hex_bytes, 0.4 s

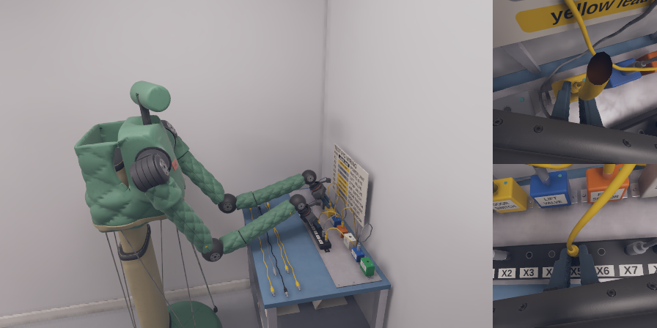R 319 1074 1454, 54 82 17, 28 1 -96, 14. L 416 1052 1608, 53 82 -21, -38 1 -93, 14. Base. Camera 1135, -3 42 91, 100 7 0

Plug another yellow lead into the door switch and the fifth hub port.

800800800800800800C517FF8027FB809801800BD6800800800
